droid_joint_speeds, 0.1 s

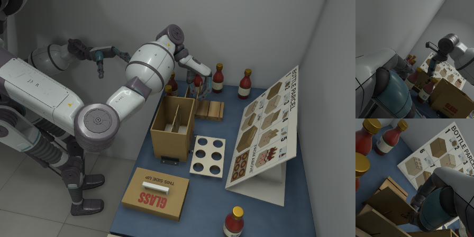R joints 69 34 -63 99 20 -105 64, 740 -199 119, -11 -30 -95, 92 -40 2, 0, tips 21 47 152, 30 66 154, 5 66 154. L joints -19 5 0 138 66 -38 11, 407 46 144, 29 -91 -28, -94 -23 -24, 119, tips 21 13 152, 30 -130 154, 6 -130 154. Torso joints 540. Camera 528 -943 776, 11 69 -72, 98 -20 -3

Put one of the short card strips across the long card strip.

[0.16, 0.03, 0.04, 0.11, 0.13, -0.16, -0.05, 1.00, 0.000, 0.000, 0.000, 0.000, 0.000, 0.000, 0.000, 0.000, 0.000, 0.00, 0.00, 0.00, 0.01, 0.00, 0.00, 0.00, 0.00, 0.000, 0.000, 0.000, 0.000, 0.000, 0.000, 0.000, 0.000, 0.000, -0.001]
